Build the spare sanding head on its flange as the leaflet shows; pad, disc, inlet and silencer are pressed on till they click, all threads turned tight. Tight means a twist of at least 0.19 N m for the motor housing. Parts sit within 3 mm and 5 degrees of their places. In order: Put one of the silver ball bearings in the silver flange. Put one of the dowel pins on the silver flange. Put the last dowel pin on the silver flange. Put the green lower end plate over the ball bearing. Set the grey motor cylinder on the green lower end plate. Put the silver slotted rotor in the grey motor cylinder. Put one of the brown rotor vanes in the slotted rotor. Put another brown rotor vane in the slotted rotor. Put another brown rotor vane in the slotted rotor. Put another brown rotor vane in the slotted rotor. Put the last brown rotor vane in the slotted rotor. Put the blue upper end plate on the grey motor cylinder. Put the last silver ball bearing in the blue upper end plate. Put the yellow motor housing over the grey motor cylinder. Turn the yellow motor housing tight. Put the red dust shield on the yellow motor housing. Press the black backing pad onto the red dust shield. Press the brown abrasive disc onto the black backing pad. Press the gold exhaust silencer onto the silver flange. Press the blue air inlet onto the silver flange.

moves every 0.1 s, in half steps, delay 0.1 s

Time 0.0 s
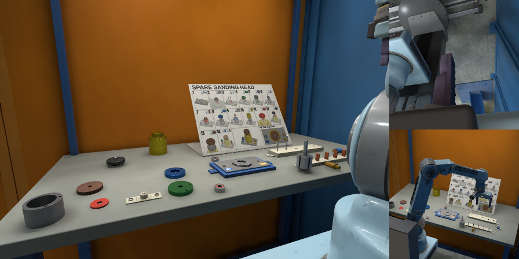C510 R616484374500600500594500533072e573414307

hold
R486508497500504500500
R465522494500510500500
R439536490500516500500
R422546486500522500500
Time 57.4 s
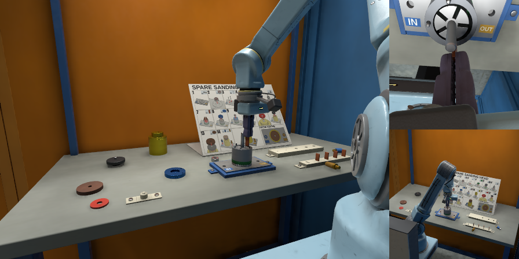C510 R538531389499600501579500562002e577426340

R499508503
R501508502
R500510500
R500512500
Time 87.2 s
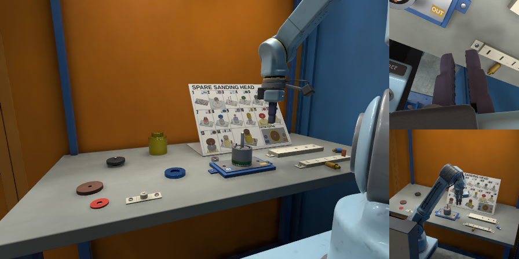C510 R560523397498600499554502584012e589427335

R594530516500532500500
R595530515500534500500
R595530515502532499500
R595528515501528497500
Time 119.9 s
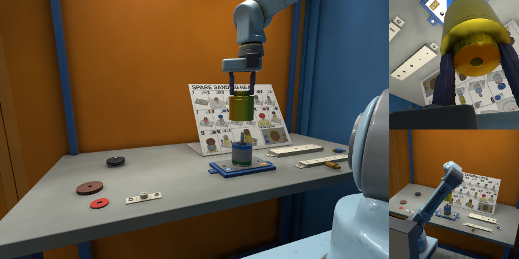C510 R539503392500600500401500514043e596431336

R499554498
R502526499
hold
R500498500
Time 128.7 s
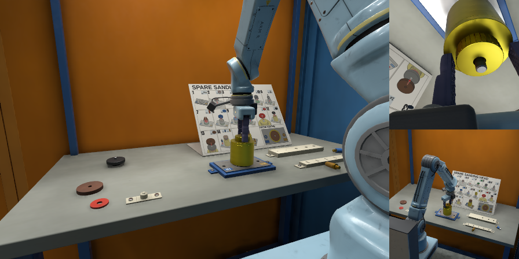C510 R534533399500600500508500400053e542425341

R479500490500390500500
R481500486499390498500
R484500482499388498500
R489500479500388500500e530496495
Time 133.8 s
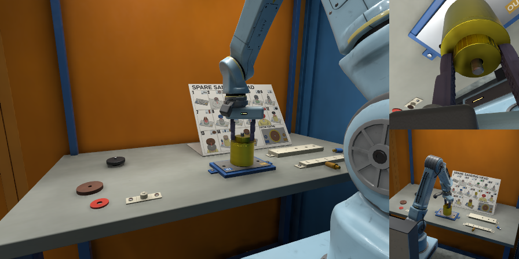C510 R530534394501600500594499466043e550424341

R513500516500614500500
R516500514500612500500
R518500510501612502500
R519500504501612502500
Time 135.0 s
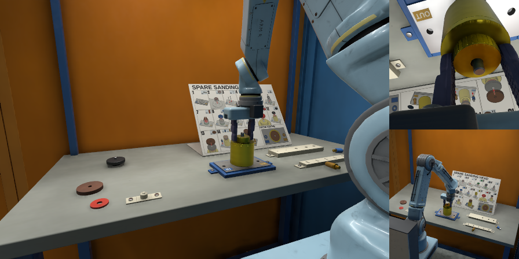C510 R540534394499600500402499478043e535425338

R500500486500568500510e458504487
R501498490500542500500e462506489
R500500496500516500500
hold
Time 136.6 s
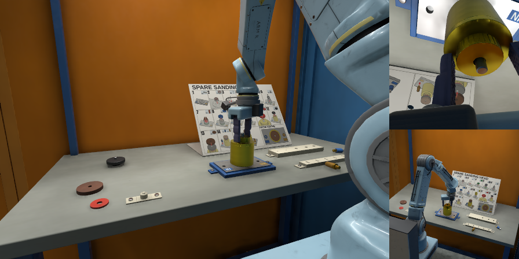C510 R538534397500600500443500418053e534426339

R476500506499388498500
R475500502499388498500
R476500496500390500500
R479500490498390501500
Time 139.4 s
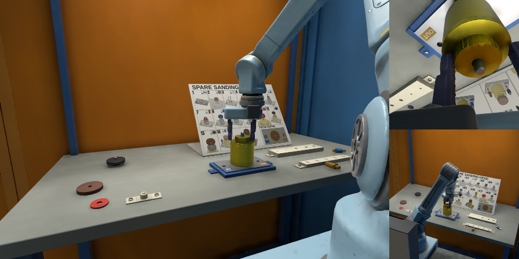C510 R540534392499600500401499514050e580429344

R499500498500500500460
R500500500500500500490
R500500500500500500490
R500500500500500500490
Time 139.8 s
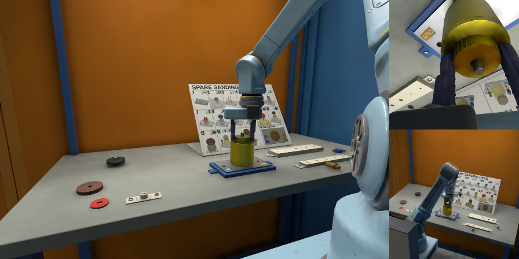C510 R540534392499600500401499515043e579429344

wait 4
R500500496500524500500
R498500489500550500500
R496500486500574500500
R492500484500590500500
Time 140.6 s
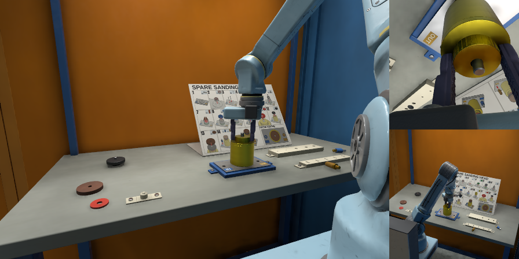C510 R540534391499600501406499533043e577428343

R487500484501600502500
R486500485501604502500
R484500489501604502500
R481500493501606502500
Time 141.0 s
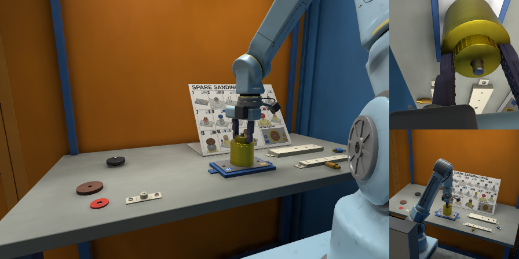C510 R537534388500600501452499588043e569424340

R481500496501606502500
R480500499501610502500
R481500503500610500500
R481500508500612500500
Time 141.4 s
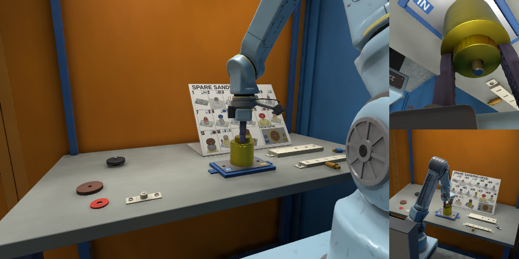C510 R533534387500600501530499595043e560423338

R486500511500610500500
R488500515500610500500
R492500517500612500500
R495500518500612500500
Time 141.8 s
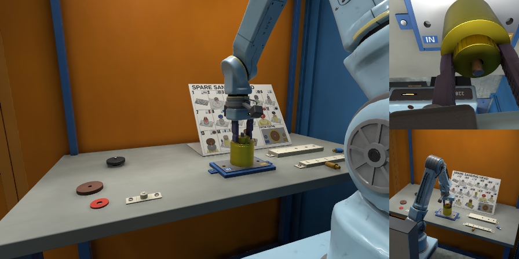C510 R530534390500600501591499541043e552423339

R499500517500612500500e476504506
R503500519500612500500e478504507
R508500516500610500500e477504505
R511500514500608500500e478504502
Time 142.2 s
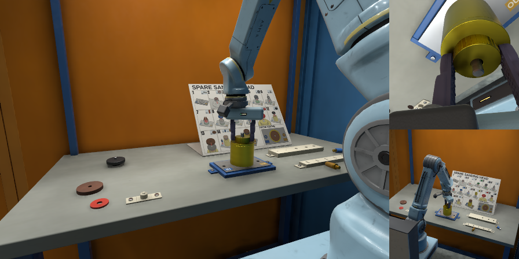C510 R530534395501600500591499459043e546425341

R515500512500608500500
R517500508500608500500
R519500504500612500500
R520500501502610499500
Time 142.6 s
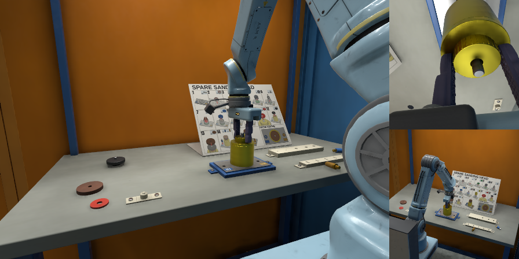C510 R533535398500600499532499405043e541426341

R519500497502608499500
R519500492502610499500
R517500489502610499500
R515500486502606499500
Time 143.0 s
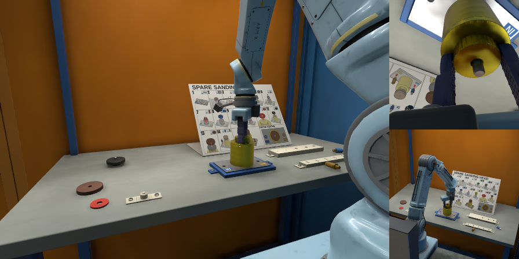C510 R538535397500600499449499414043e536426340

R511498484502602499500e481498486
R508498483502590499500e481498486
R505498485502578499500
R503498486502564499500
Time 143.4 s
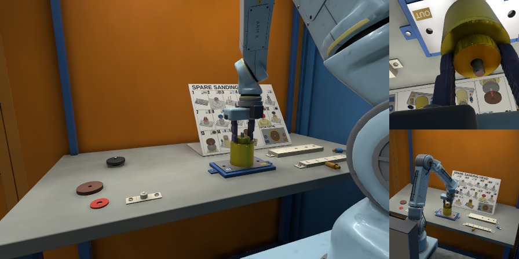C510 R540535394499600500404499473043e531426337

R502498489500552500500
R501498490500542500500
R500498493500534500500e472506494
R500498493500526500500e465510494
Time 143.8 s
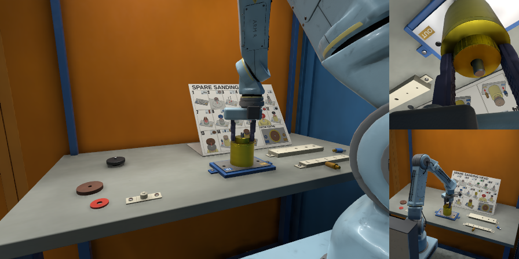C510 R540535392499600501401499514043e526426335

R501498497500518500500
hold
hold
hold
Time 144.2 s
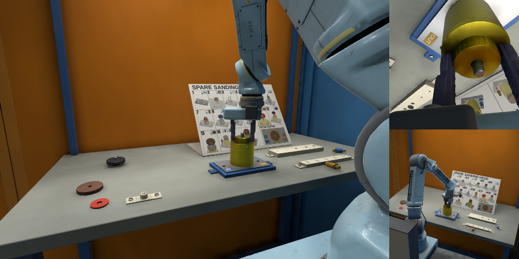C510 R540535391499600500403499526043e522427335

hold
R503500501500502500510
hold
hold
hold
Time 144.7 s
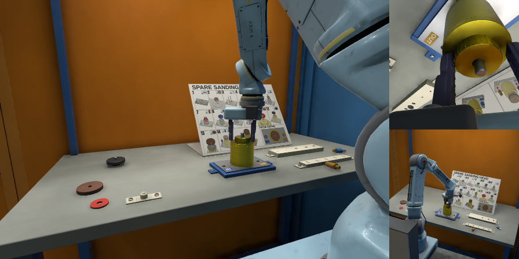C510 R540535391499600500404499527053e522427335

hold
R500498500e494502499
R502488499e487502492
R499466498e490494478
R491454494500496500500e487490465
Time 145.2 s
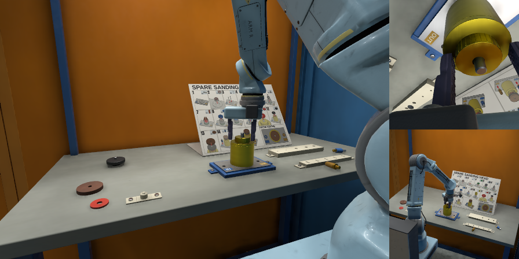C510 R540533391499600500404499527053e520428334

R474460486500484500500e488488460
R453480476500470500500
R437504465500460500500
R427522457499456498500
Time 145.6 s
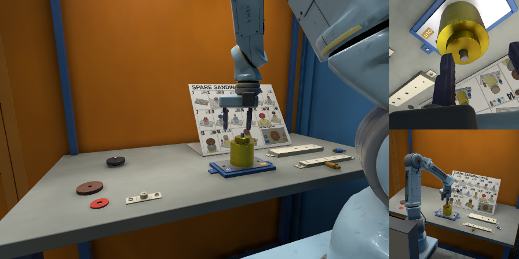C510 R535526388499600501401499515053e519425325

R420532457499454498500
R421532458500452500500
R422530460500452500500
R420528461500454500495
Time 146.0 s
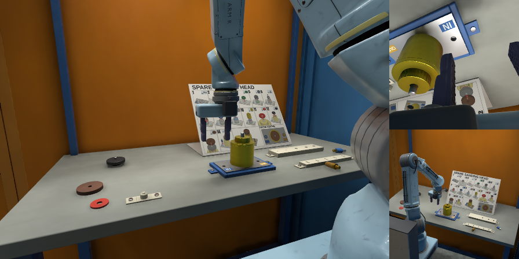C510 R518532378500600500402500479053e515424319

R416528462498454501500
R414526463498454501500
R411524462500452500500
R412522464500452500500
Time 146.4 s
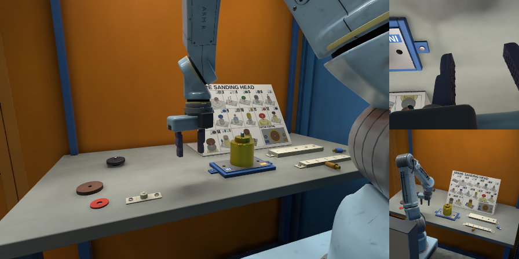C510 R499538370500600499416500446048e509426316

R413522466500452500500
R412520467500452500500
R413518466500454500500
R413518466501454502500
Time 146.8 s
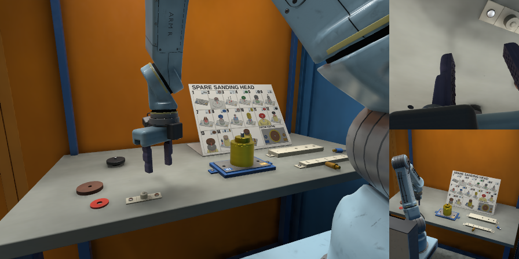C510 R480543361501600500442500419048e501430313

R412518467499452503500
R412516467500454500500
R413516468500460500500
R416516469500464500500
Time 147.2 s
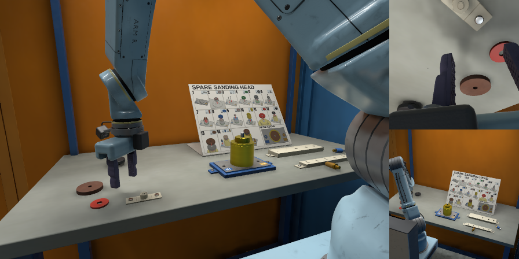C510 R460546354500600500474500404048e493435310

R434518476500466500500
R459514484500470500500
R482508495500484500500
hold
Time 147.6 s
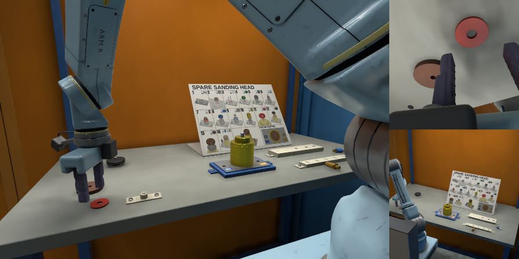C510 R446550348501600500500500400048e487440309

hold
R511510498499500503500
R519522497
R518526498e501504516
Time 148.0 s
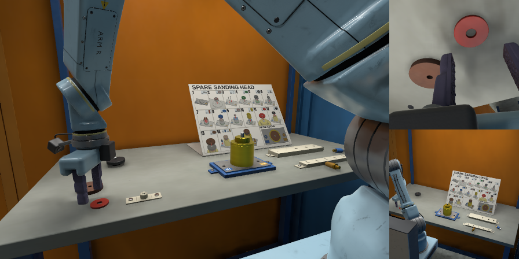C510 R446551348500600500501500400048e487441310

R511524498
R506514498
R502506496500498500500
hold
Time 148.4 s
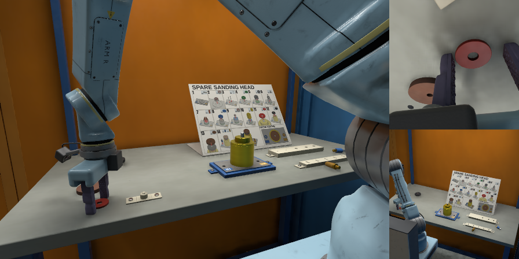C510 R449556348499600500501500400048e486442312

hold
R500500500500500500460
R500500500500500500460
R500500500500500500460
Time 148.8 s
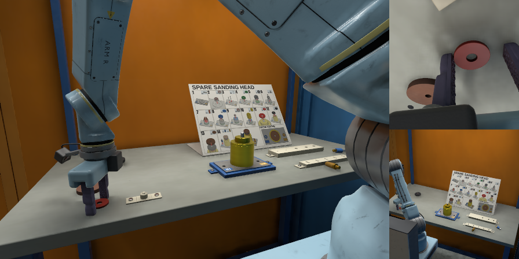C510 R449556347499600500502500400046e486442312

R500500500500500500464
hold
hold
hold
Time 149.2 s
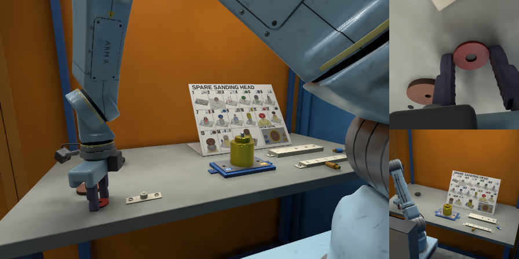C510 R449556347499600500502500400034e486442312

hold
R507476503
R517452508
R543444515
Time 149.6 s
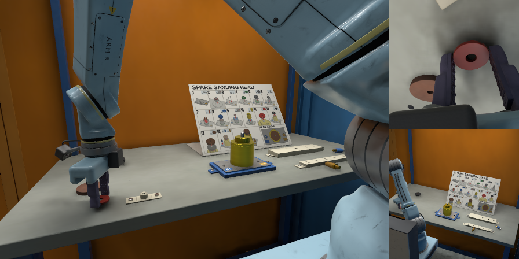C510 R450553348499600500502500400034e487440312

R571450525500498500500
R587464532500496500500
R592474536499496498500
R593478540499496498500
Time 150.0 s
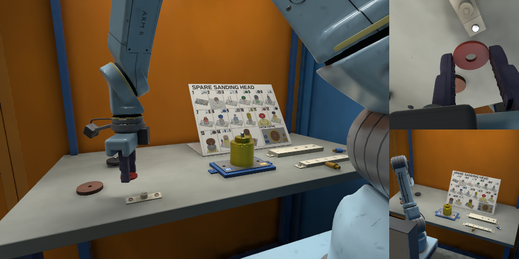C510 R466543354499600500504500400034e500431313

R593476545
R589472549500498500500
R586470552502496499500
R582468554502496499500
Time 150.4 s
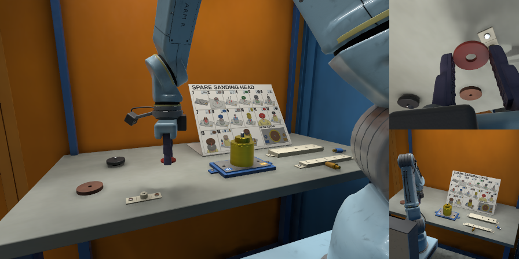C510 R486537364499600500507500400034e512425318

R582466557499496498500
R580466558499496498500
R580464558500496500500
R578464554
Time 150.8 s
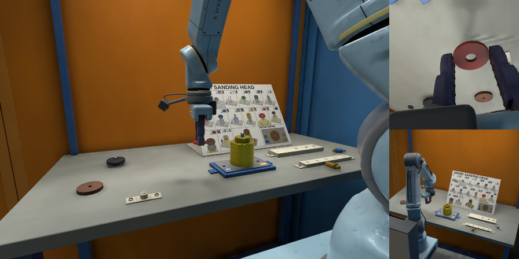C510 R504530377499600500510500401034e523422322

R581462555500498500500
R582462554502496499500
R580468550
R578486550499498498500
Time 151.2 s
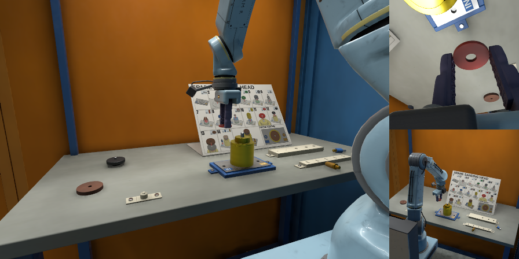C510 R522521389499600500513500401034e532420325

R569510544499496498500
R542530528
R515536509
R503524501
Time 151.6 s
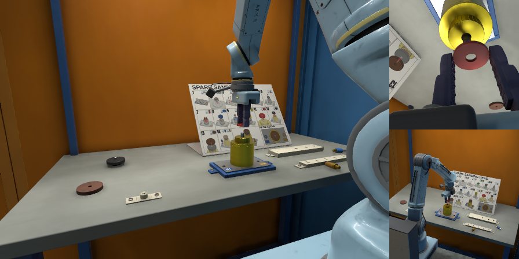C510 R534524397500600500514500401034e535422332

R500510500
hold
hold
hold
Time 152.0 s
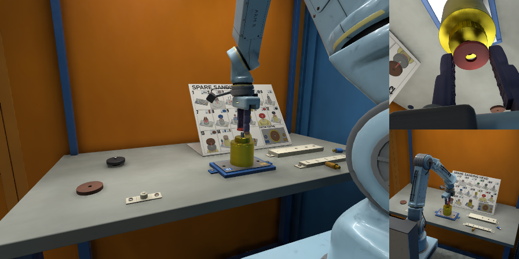C510 R534526397500600500514500401034e534423334

R498502501
R497508502
R498510501
R500510500
R500510500
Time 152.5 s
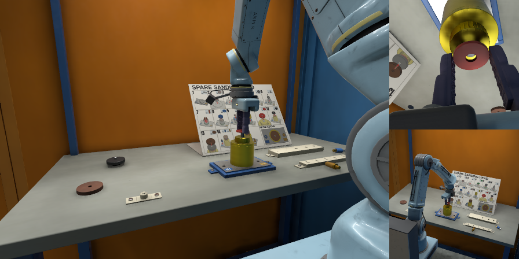C510 R534528397500600500514500401034e533424335

R500510500
R500510500
R500510500
R500510500
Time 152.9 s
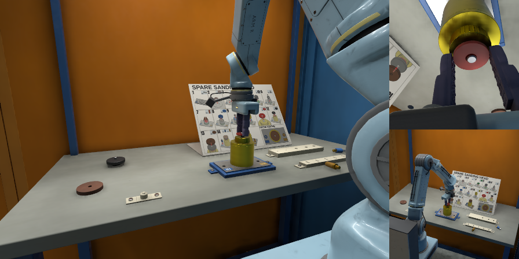C510 R534530397500600500514500401034e533425336

R500506500501500502511
R500504500
R500500500500500500500
hold
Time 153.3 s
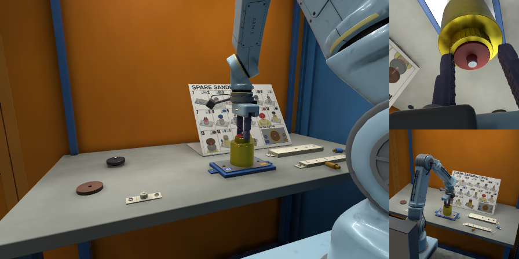C510 R534532397499600500514500401045e533425337

hold
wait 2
R499496503
R497474502
R487456501
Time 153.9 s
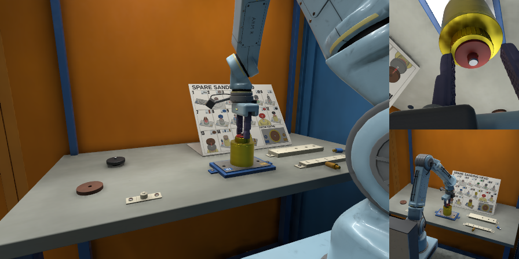C510 R534530397499600500514500401045e533425337

R458458501500502500500
R427478505500504500500
R409504507
R404524507500504500500
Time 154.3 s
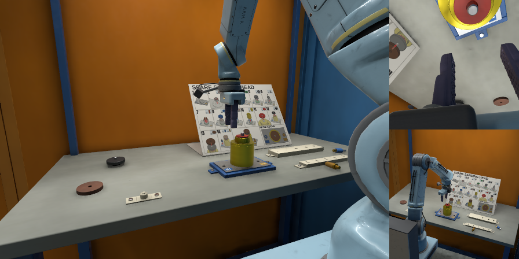C510 R522523398499600500513500401045e531423332

R404532510
R403530508500502500526
R402528511500504500500
R402526514
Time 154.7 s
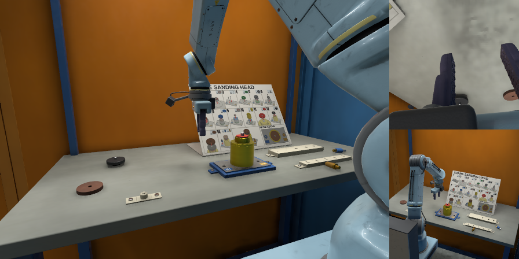C510 R501530399500600500510500401048e519429336

R400524515501504502500
R400522515
R402520514500502500500
R400520515500504500500
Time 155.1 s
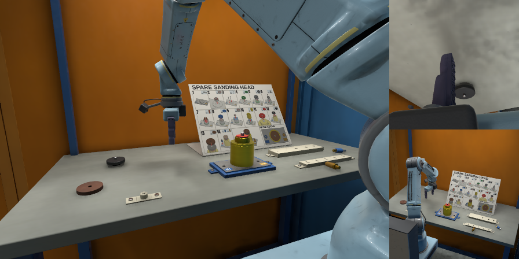C510 R479535403500600500508500400071e506438339

R401518516
R402518518501502502500
R400520519501504502500
R400520519
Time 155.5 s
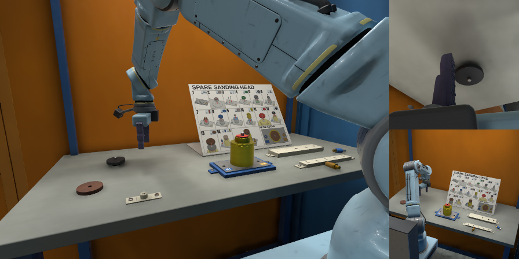C510 R456539406499600500505500400071e494450342

R402518518502502499500
R407518518502502499500
R428518513501502502500
R449518509501502502500
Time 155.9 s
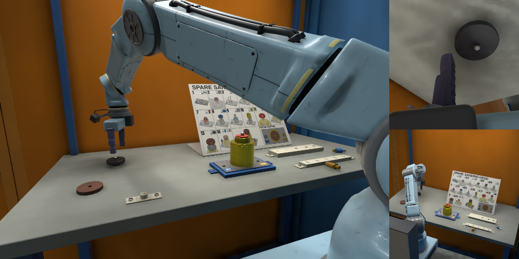C510 R435543409500600500503500400071e483468346

R474510505
R492504503
hold
R501498502
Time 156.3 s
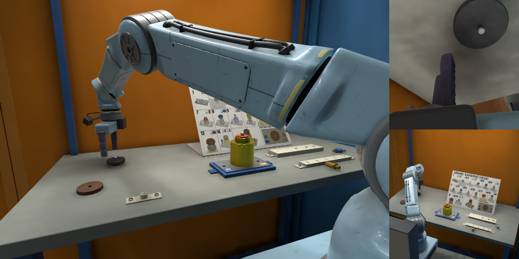C510 R431545410500600500502500400071e480475348

R503500501
R512512500
R519524500498500501500
R517528501
